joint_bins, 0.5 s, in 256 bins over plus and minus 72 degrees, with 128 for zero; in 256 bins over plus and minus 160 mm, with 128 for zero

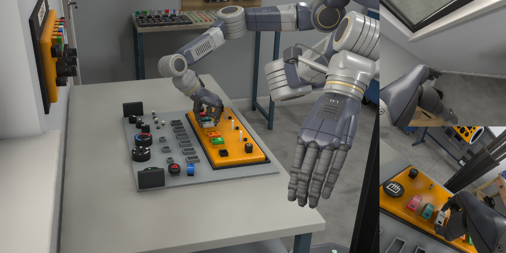R joints 22 81 -101 54 109 -107 -145, 467 -177 54, 0 -1 -100, -100 1 0, 18, tips 15 23 124, 16 68 125, 6 45 63, -10 42 56, -22 42 51. L joints -1 83 58 91 -58 -93 -35, 473 506 281, 0 0 -100, -73 -68 0, 96, tips 15 12 123, 21 -106 124, 4 -106 125, -13 -107 122, -28 -104 102. Torso joints 606. Base. Camera 785 1051 673, -18 -88 -45, -98 21 -1

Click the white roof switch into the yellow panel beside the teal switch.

130 129 129 132 129 127 130 8 128 128 128 128 128 128 128 128 128 128 128 128 128 128 128 128 128 128 129 128 128 127 255 128 128 128 128 128 128 128 128 128 128 128 128 128 128 128 129 128 128 128
